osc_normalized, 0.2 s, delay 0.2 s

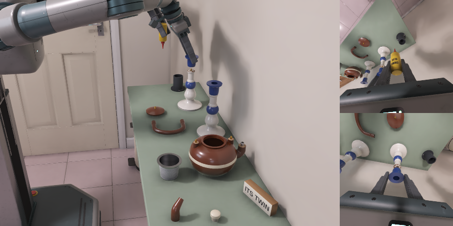R 721 -107 216, 41 3 -91, -5 100 1, 53. L 640 60 274, 44 -24 -87, 49 87 0, 33. Base. Camera 419 -1376 649, 15 87 -47, 99 -16 1

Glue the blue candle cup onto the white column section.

[0.003, 0.008, -0.038, 0.000, 0.000, 0.000, 0.33, 0.000, 0.000, 0.000, 0.000, 0.000, 0.000, 0.56, 0.000, 0.000, 0.000]
